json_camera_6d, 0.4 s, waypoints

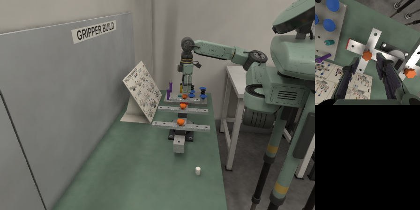R 161 -101 1188, 1 89 45, 20 44 -88, 47. Base. Camera 644, -1 -89 -45
{"arm": {"position": [0.161, -0.101, 1.188], "rotation": [0.980, -0.102, 0.173, 0.201, 0.440, -0.875], "gripper": 0.047}, "base": [0.000, 0.000, 0.000]}

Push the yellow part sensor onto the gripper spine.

{"arm": {"position": [0.162, -0.101, 1.189], "rotation": [0.978, -0.102, 0.182, 0.208, 0.437, -0.875], "gripper": 0.047}, "base": [-0.002, -0.017, 0.000]}
